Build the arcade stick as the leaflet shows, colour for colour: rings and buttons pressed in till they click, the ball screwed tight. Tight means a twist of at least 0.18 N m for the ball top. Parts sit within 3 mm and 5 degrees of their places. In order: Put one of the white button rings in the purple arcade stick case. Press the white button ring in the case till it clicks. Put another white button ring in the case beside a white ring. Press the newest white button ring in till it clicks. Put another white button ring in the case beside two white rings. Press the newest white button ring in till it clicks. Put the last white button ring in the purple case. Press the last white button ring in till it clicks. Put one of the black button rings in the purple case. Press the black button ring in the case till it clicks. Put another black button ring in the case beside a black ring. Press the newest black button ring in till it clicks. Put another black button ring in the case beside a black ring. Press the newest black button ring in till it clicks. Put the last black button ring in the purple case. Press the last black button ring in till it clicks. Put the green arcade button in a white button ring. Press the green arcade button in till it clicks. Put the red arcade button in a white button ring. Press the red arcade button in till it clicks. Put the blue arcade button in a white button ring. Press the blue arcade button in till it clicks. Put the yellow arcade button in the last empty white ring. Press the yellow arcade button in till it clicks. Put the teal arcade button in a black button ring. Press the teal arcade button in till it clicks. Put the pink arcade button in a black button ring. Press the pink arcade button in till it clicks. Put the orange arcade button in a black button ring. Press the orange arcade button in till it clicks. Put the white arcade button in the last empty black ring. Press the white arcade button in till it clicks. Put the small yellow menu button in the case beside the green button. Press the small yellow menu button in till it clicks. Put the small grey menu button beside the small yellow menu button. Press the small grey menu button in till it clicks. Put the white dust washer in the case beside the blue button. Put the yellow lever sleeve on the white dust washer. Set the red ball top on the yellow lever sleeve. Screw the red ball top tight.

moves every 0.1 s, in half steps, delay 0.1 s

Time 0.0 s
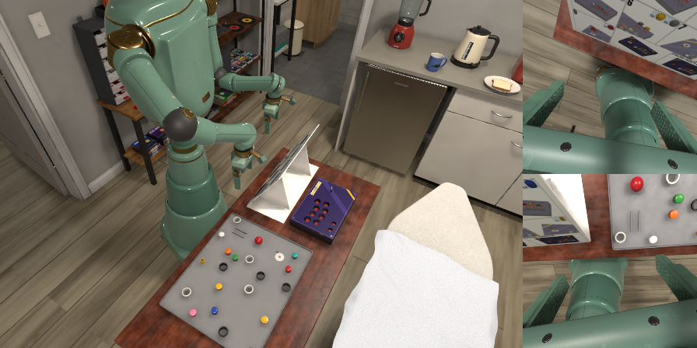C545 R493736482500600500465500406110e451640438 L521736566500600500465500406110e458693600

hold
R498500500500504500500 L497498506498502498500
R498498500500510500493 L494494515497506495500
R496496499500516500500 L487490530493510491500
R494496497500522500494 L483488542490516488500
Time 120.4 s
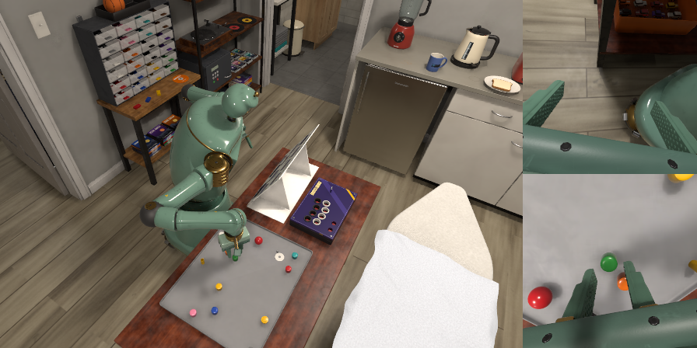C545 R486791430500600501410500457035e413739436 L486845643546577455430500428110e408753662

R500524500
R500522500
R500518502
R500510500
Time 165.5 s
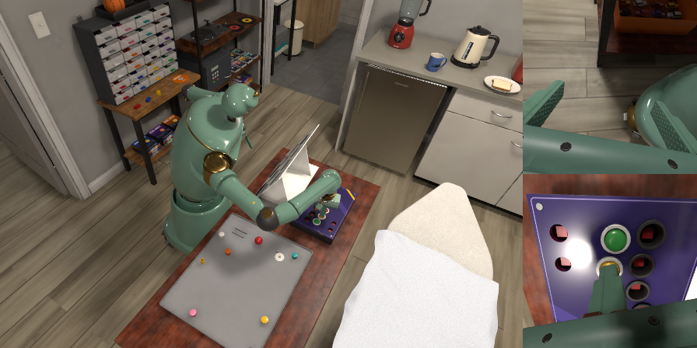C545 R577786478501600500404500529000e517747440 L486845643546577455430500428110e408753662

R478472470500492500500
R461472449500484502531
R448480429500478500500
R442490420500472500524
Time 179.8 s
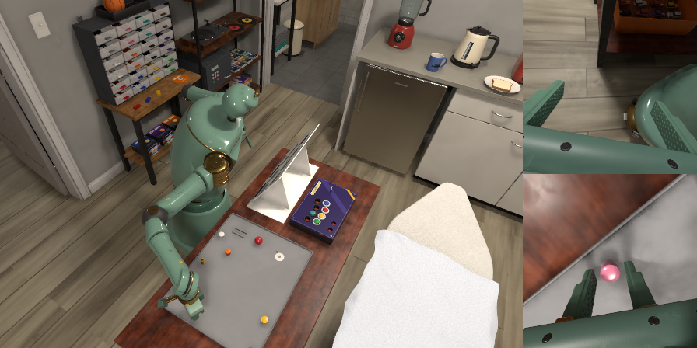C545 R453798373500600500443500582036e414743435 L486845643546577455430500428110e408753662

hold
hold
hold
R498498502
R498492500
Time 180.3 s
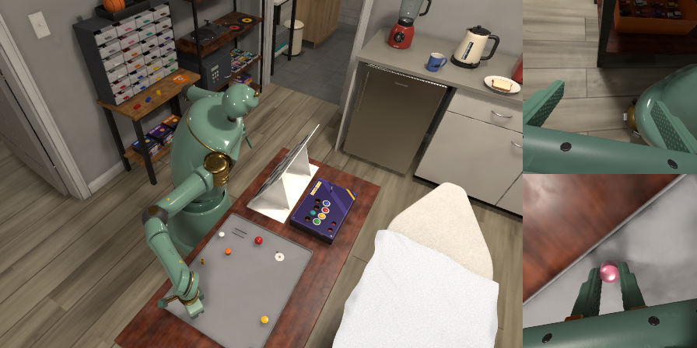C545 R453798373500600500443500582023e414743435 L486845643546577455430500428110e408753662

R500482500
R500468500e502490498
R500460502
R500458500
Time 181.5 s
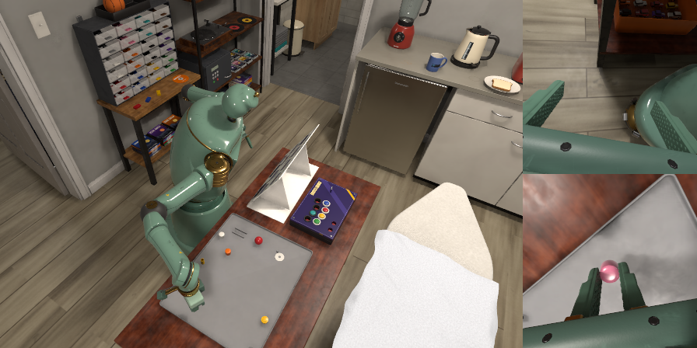C545 R455786376500600500443500582023e414737436 L486845643546577455430500428110e408753662

R564478557e500504498
R573478566502502498500e507504493
R576482571502502498500
R578484571500502498500
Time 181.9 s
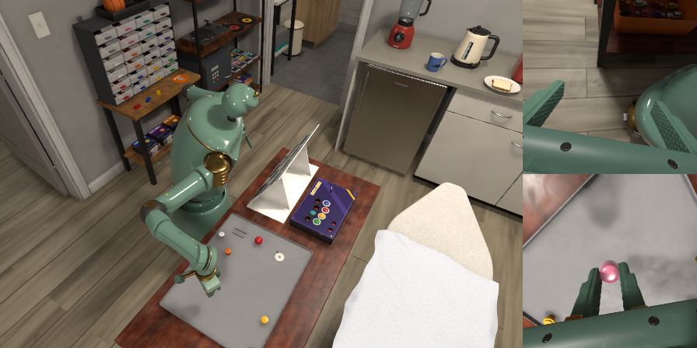C545 R468781388500600500444500583023e414737436 L486845643546577455430500428110e408753662

R578486571500504500500
R578488571e534512475
R580492571502502498500
R580494571502504498500
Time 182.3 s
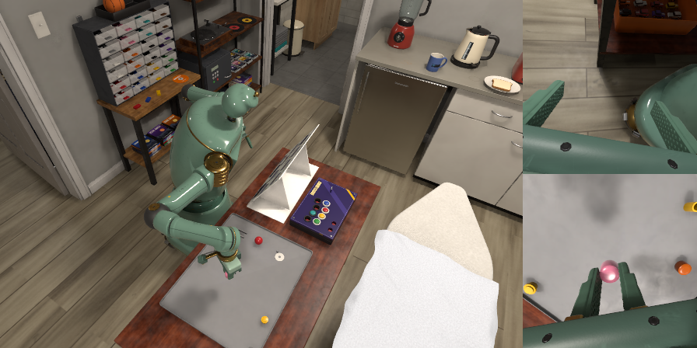C545 R484778403500600499446501584023e419738432 L486845643546577455430500428110e408753662

R578494573
R580494573502502498500
R580496573502504498500e576516467
R580498571
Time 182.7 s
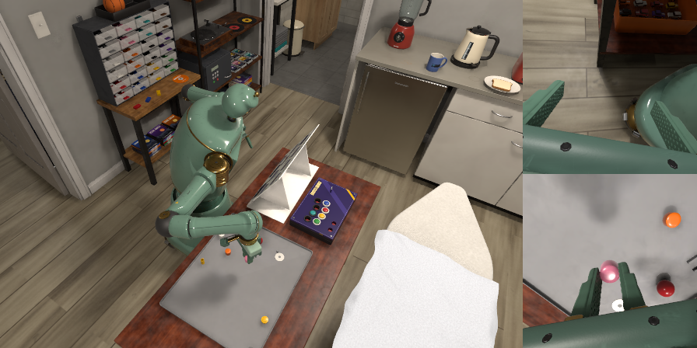C545 R501777418500600500448500585023e431739425 L486845643546577455430500428110e408753662

R578498571500502498500
R576500571500504498500
R578500571
R578502573502502500500
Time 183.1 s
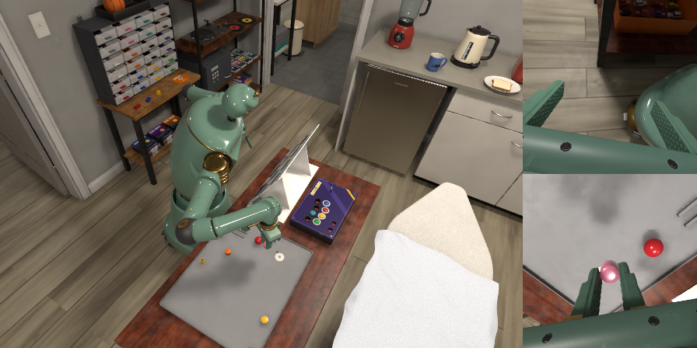C545 R518776434500600500450500587023e450741420 L486845643546577455430500428110e408753662

R578504573502504500500
R578504571500504498500
R578504571
R578506571500502498500
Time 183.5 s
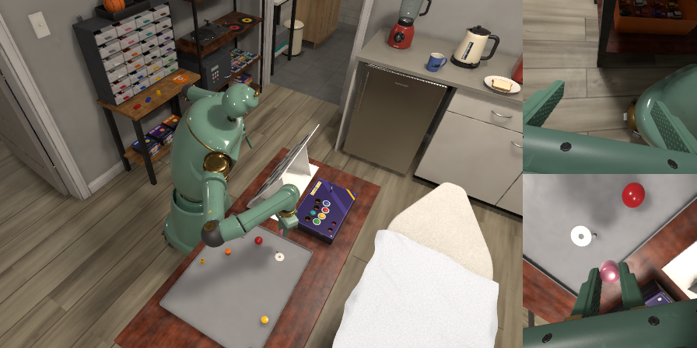C545 R535777449499600500452500588023e472742419 L486845643546577455430500428110e408753662

R578510571e597500527
R576512569500502498500
R569512562500502498500
R556512553
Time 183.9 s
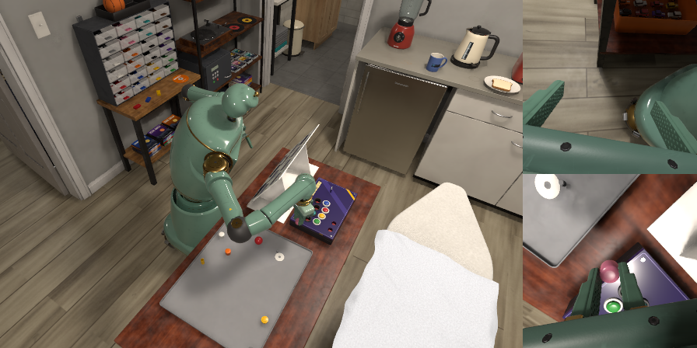C545 R552779465500600500454500589023e494742425 L486845643546577455430500428110e408753662

R542510539
R528508525
R513504510
R504500503
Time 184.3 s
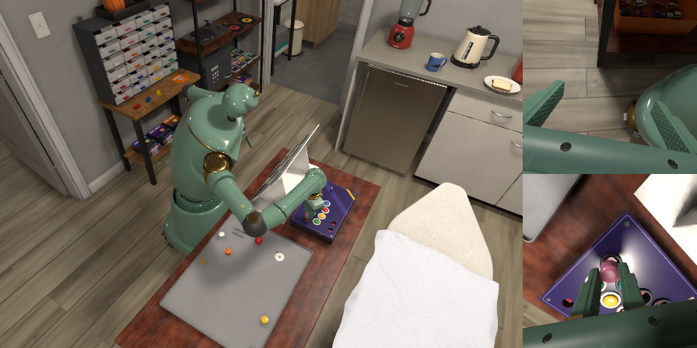C545 R561781474500600500454500589023e505743431 L486845643546577455430500428110e408753662

hold
hold
R498500500500502500500
hold
R498504500
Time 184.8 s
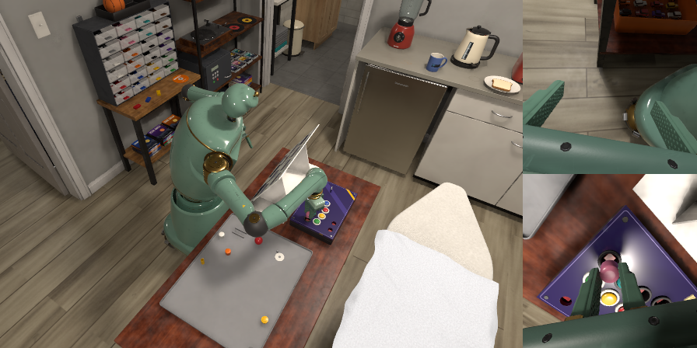C545 R562782474500600500455500589023e506743431 L486845643546577455430500428110e408753662

R498512500
R498516498
R500512498
R500510500
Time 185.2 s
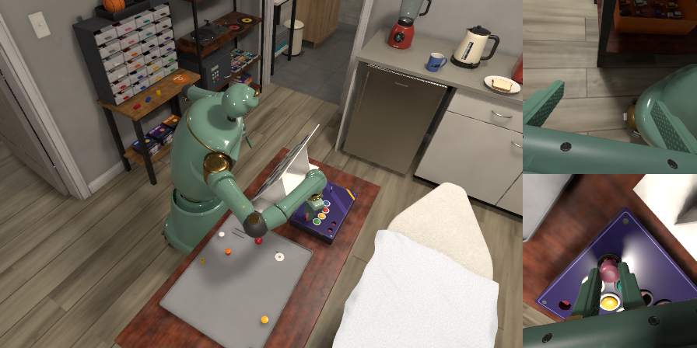C545 R562784474500600500455500589023e505745431 L486845643546577455430500428110e408753662

R500510502
R498510500
R498510500
R500508500
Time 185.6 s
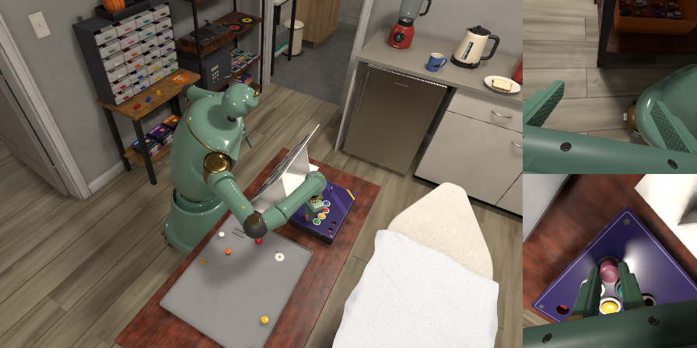C545 R562786474500600500455500589023e505746431 L486845643546577455430500428110e408753662

R500504500
hold
hold
hold
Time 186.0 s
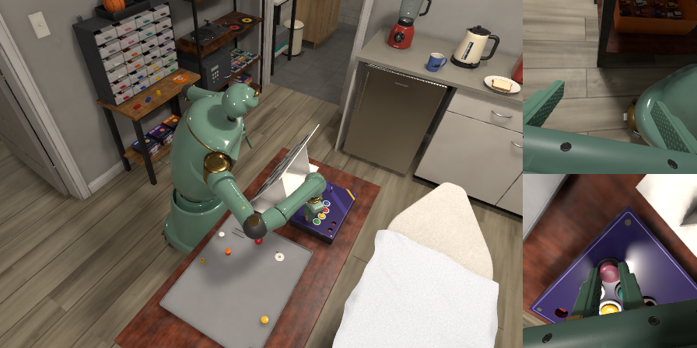C545 R562788474500600500455500589023e505746431 L486845643546577455430500428110e408753662

hold
R498500500
hold
hold
R498498502
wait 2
R498498500500500500515
R498498500500500500506
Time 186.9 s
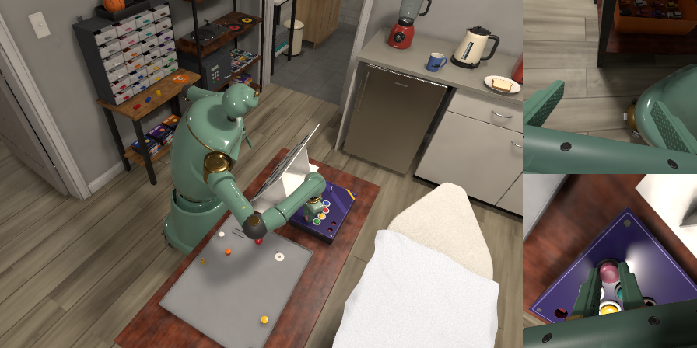C545 R561788474500600500455500589023e505746431 L486845643546577455430500428110e408753662

hold
R500490500
R500480500
R500482500
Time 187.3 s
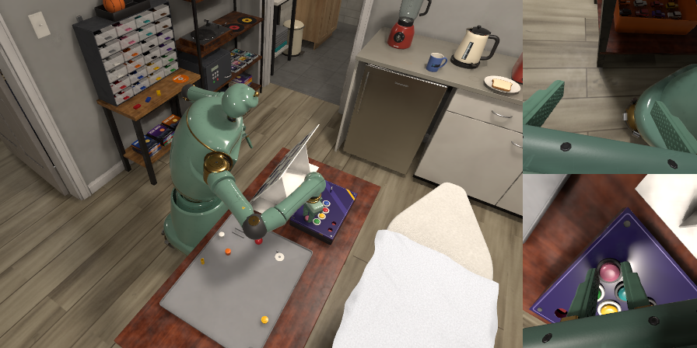C545 R561787474500600500455500589029e505746431 L486845643546577455430500428110e408753662

hold
hold
R498500500500500500471
hold
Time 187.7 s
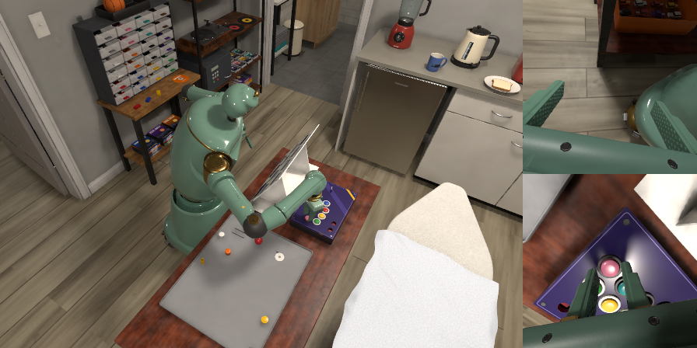C545 R561785474500600500455500589029e505745431 L486845643546577455430500428110e408753662

R500498500
hold
R500500500
R498506500
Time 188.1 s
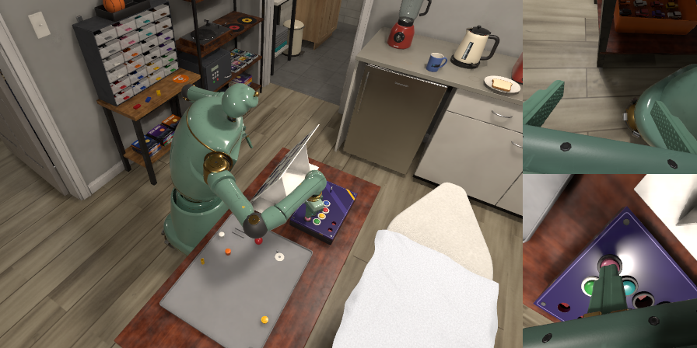C545 R562785474500600500455500589000e505745431 L486845643546577455430500428110e408753662

R498512500
R500514500
R500512500
hold
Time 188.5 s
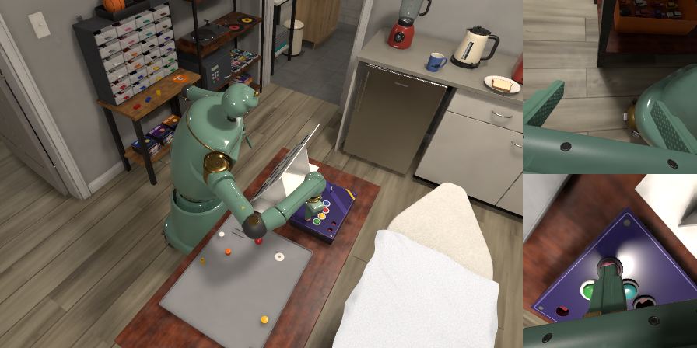C545 R561787474500600500455500589000e505746431 L486845643546577455430500428110e408753662

hold
R498498498
R493484493
R476474474
R456472457500500500514
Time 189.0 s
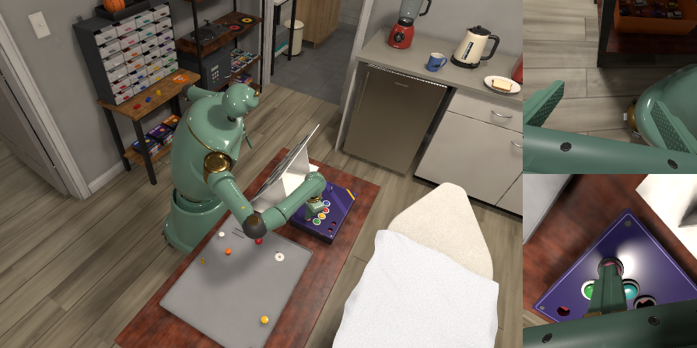C545 R561786473500600500455500589000e504745430 L486845643546577455430500428110e408753662

R438480446500500500507
R428484444500500500516
R418488444
R415492448500500502528
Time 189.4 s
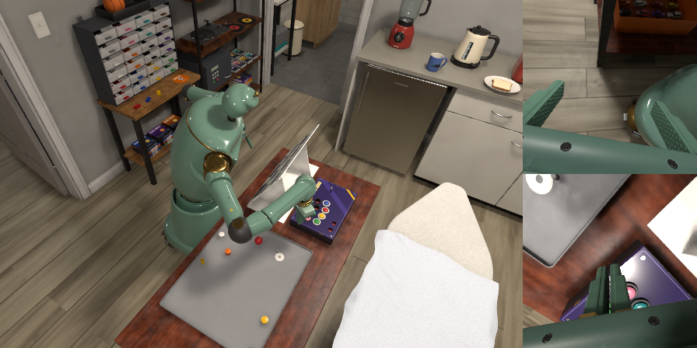C545 R549781463501600500455500589008e490743423 L486845643546577455430500428110e408753662

R412496452
R410500453
R410502457
R407504459
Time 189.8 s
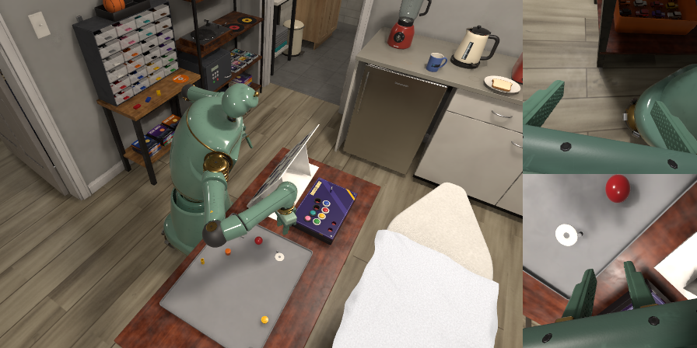C545 R530780452501600500455500589036e468742419 L486845643546577455430500428110e408753662

R407508461
R407510463e383498522
R406512467e384502532
R405516471e386500543
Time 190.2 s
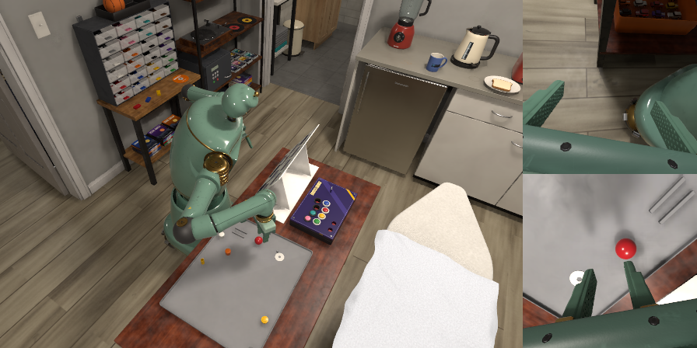C545 R510782443501600500455500589036e442740421 L486845643546577455430500428110e408753662

R405520475500498502500e388498553
R406522477e395502560
R415522485
R429522491
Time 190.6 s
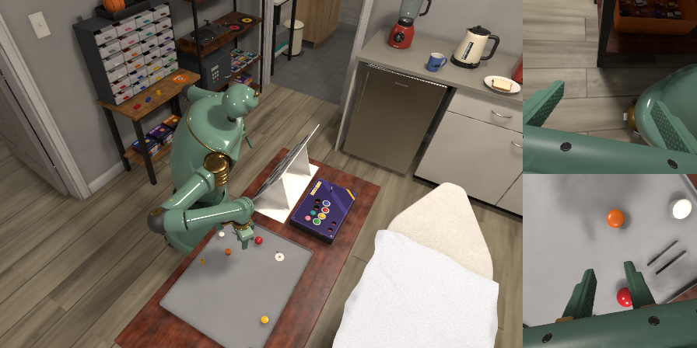C545 R490786438500600500454500589036e418741433 L486845643546577455430500428110e408753662

R448518496
R468514499
R484508499
hold
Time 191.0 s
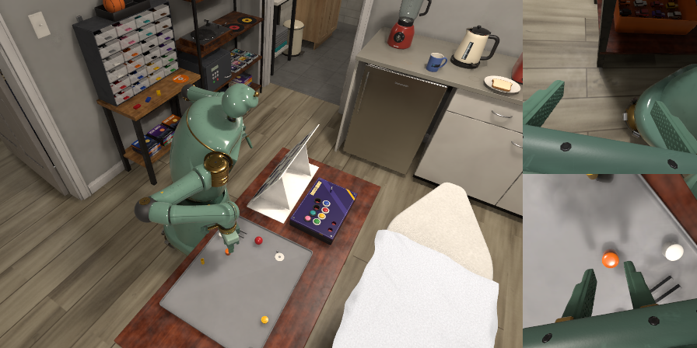C545 R479791437500600500454500589036e406740443 L486845643546577455430500428110e408753662

hold
hold
R500510500
R500522500
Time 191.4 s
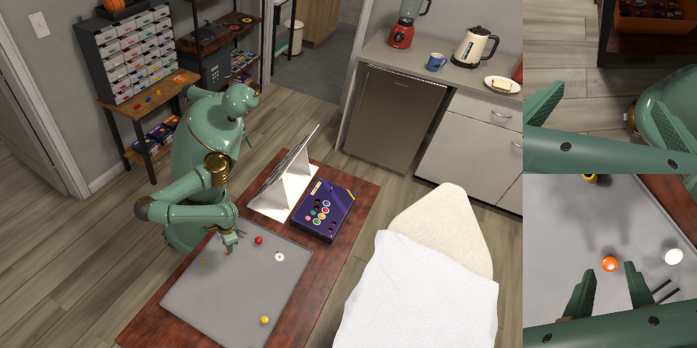C545 R478791436500600500454500589036e406740443 L486845643546577455430500428110e408753662

R500526500e498516500
R498524502
R498518500
R500510500
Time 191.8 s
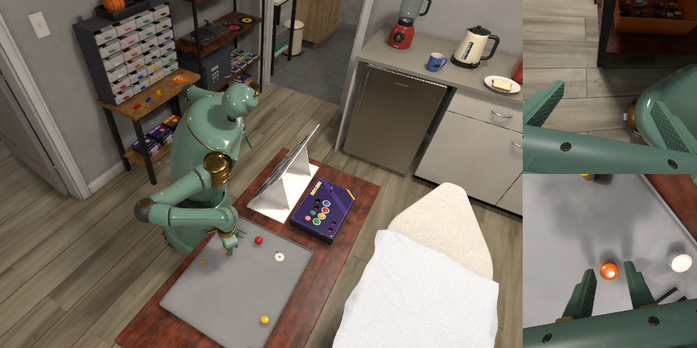C545 R478797437500600500454500589036e406743443 L486845643546577455430500428110e408753662

R500504500
R500502500
hold
hold
R500498500500500500464
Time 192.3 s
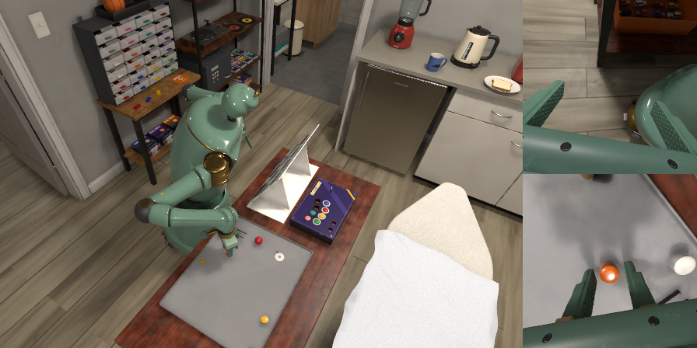C545 R478798436500600500454500589036e406743443 L486845643546577455430500428110e408753662

hold
hold
hold
hold
R498492500
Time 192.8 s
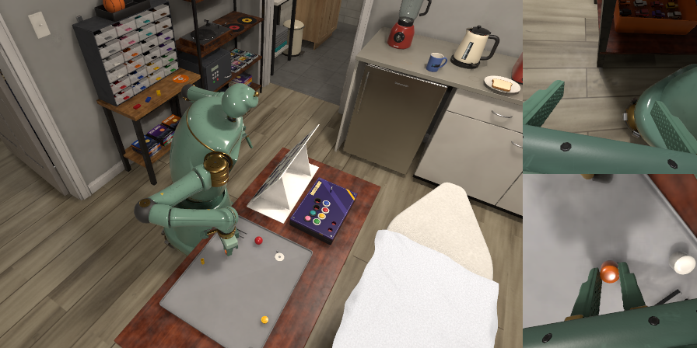C545 R478798436500600500454500589023e406743443 L486845643546577455430500428110e408753662

R498484500
R500470500
R500460500
R500458500
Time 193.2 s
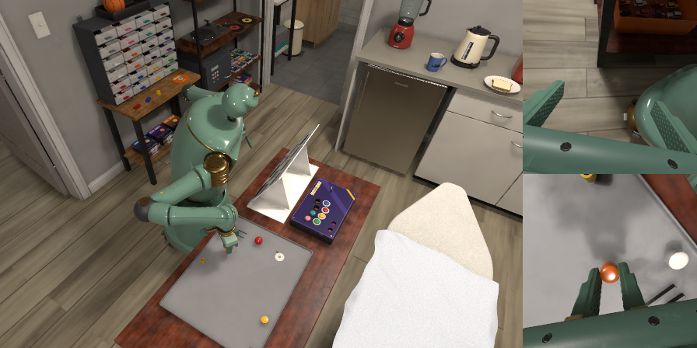C545 R478793436500600500454500589023e406741444 L486845643546577455430500428110e408753662

R500464502e502494498
R500480500
hold
hold
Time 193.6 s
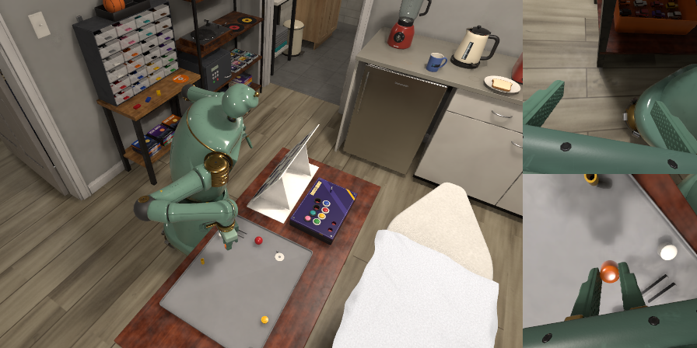C545 R478787436500600500454500589023e406740443 L486845643546577455430500428110e408753662

hold
R512492498
R529486494
R552480492
R570476495e570498442
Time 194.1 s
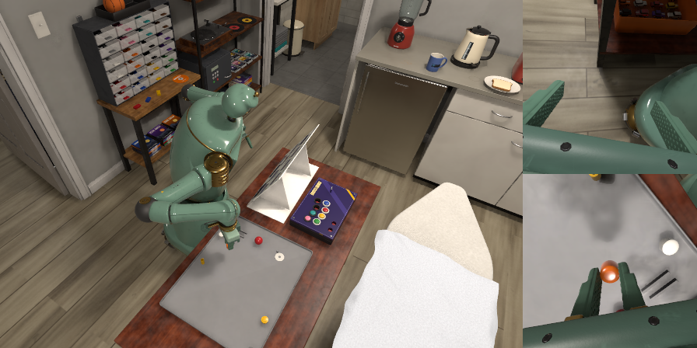C545 R481785436500600500454500589023e409739440 L486845643546577455430500428110e408753662

R587474504e589502435
R597474513e605502436
R602478522e614502443
R601482528500500498500e616504456
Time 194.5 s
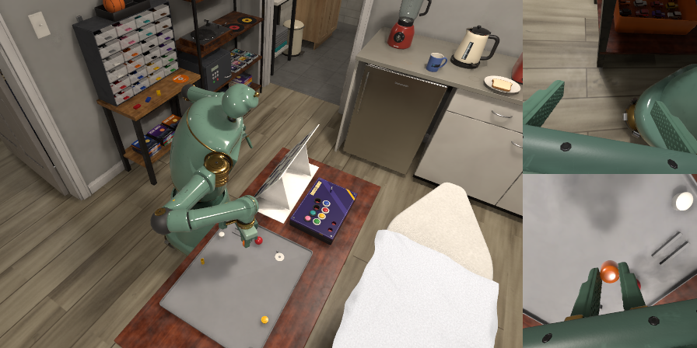C545 R498780436499600500454500589023e428738427 L486845643546577455430500428110e408753662

R600488534e621510466
R599490540
R596490546
R593494549
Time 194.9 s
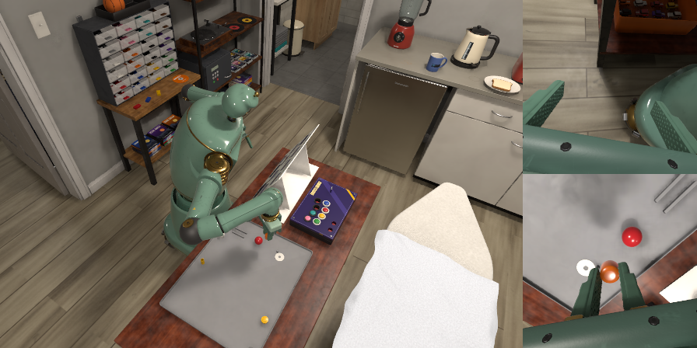C545 R520777444500600500454500589023e455740419 L486845643546577455430500428110e408753662

R593496553
R590498557
R588500558
R585502562
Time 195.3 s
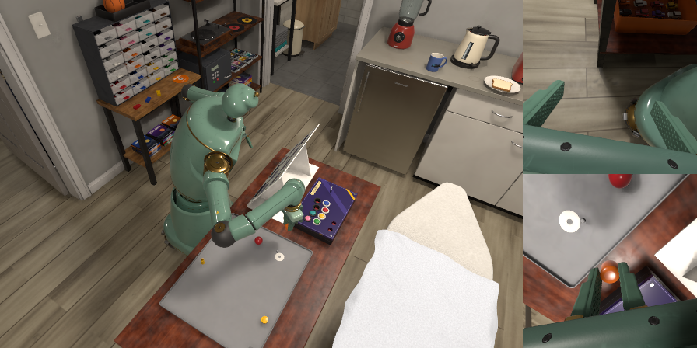C545 R540776455499600500454499589023e481744421 L486845643546577455430500428110e408753662

R581506565
R578508571e586496544
R573510574e581490549
R567510577
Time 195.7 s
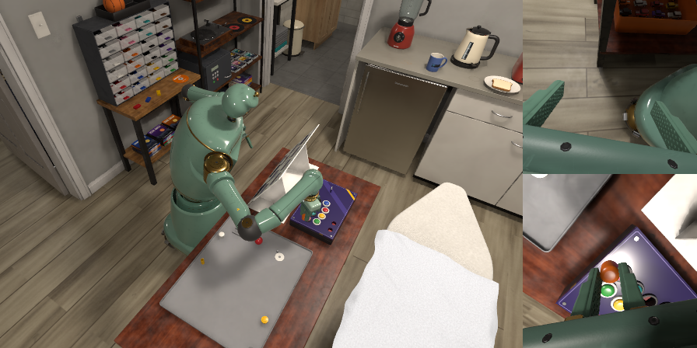C545 R558777470499600500454500589023e503745429 L486845643546577455430500428110e408753662

R555514574
R542514565
R527510549
R515508533
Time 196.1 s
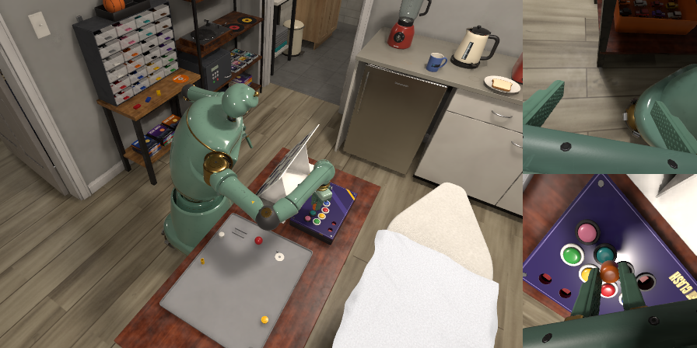C545 R571780485499600500454500589023e517745441 L486845643546577455430500428110e408753662

R506504515
hold
hold
R498508498
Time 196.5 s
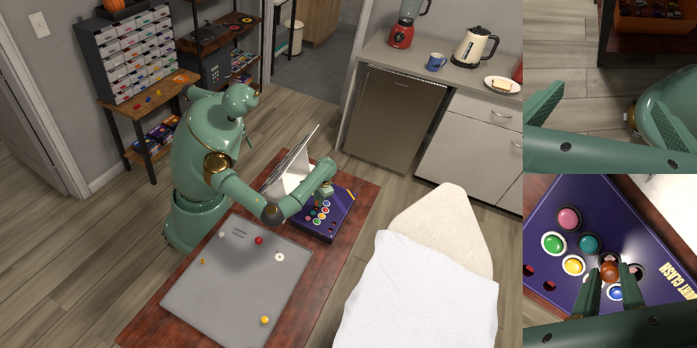C545 R573781490500600500454500589023e520745443 L486845643546577455430500428110e408753662

R498518500
R498518500500502500500
R500510500
R500508500
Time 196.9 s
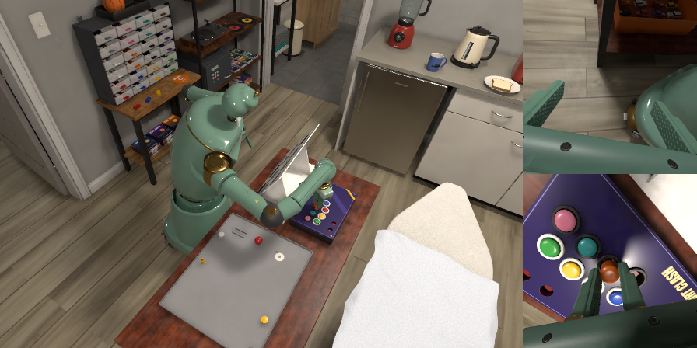C545 R573784490500600500455500589023e520747443 L486845643546577455430500428110e408753662

R498510500
R498512500
R500510500
R500506500
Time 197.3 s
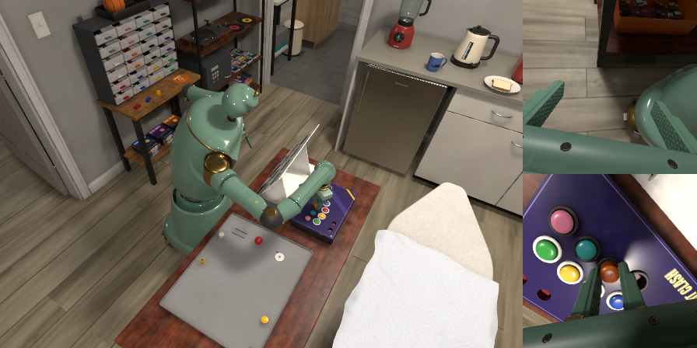C545 R573786490500600500455500589023e520749443 L486845643546577455430500428110e408753662

R498504500
hold
hold
hold
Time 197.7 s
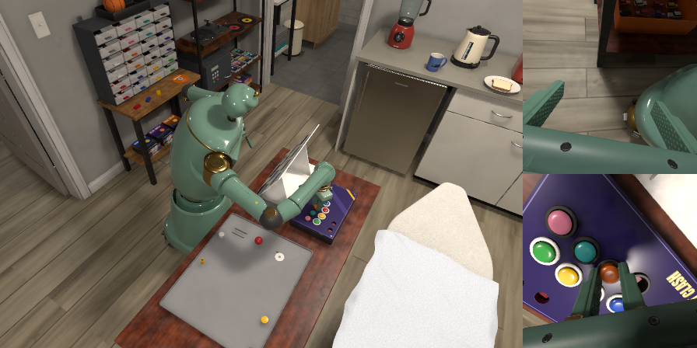C545 R573788490500600500455500589023e520749443 L486845643546577455430500428110e408753662

R500498500500500500515
R500498500500500500506
hold
R498500500
R498494500
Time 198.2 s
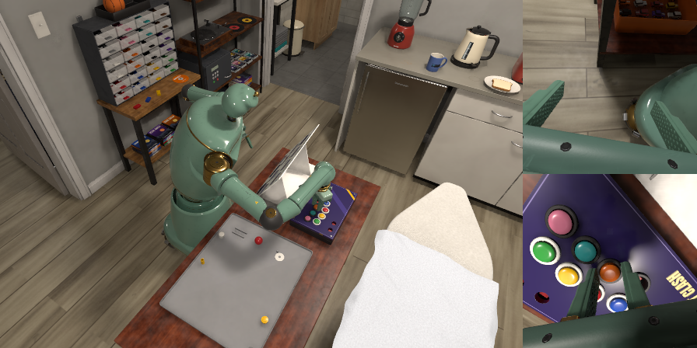C545 R573788490500600500455500589029e520749443 L486845643546577455430500428110e408753662

R500484500
R502480500
R500488500
hold
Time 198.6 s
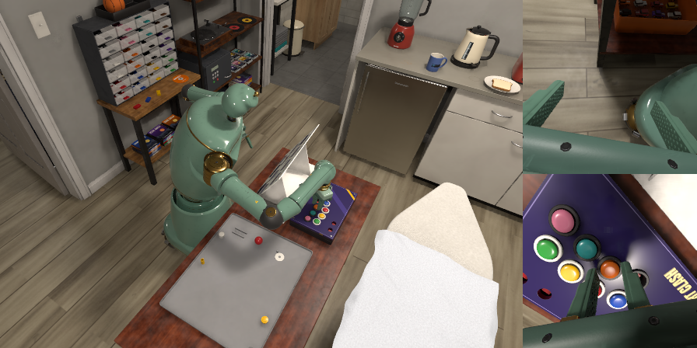C545 R573785490500600500455500589029e520748443 L486845643546577455430500428110e408753662

hold
R500498500500500500471
hold
hold
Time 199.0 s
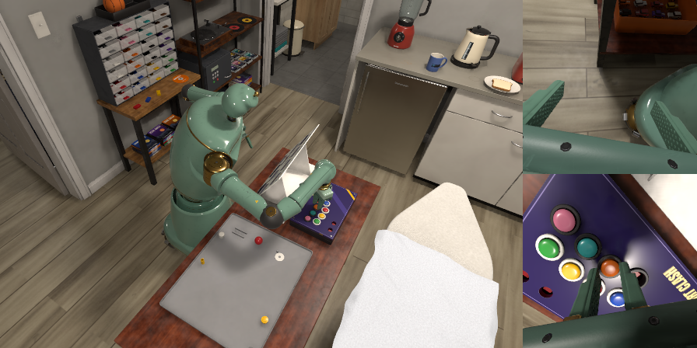C545 R573785490500600500455500589009e520747443 L486845643546577455430500428110e408753662

hold
R498500500
R498506500
R498512500
R500514500
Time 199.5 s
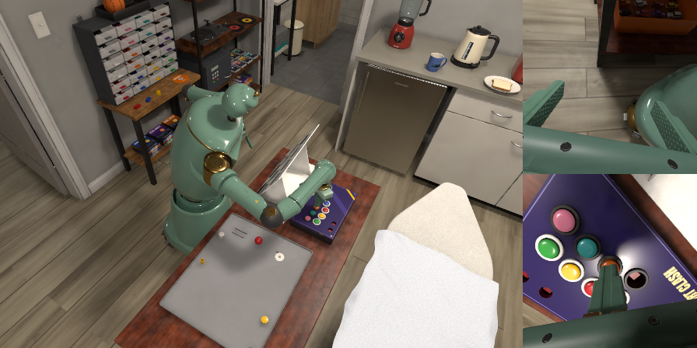C545 R573785490500600500455500589000e520748443 L486845643546577455430500428110e408753662

R500512500
hold
R500510500
hold
hold
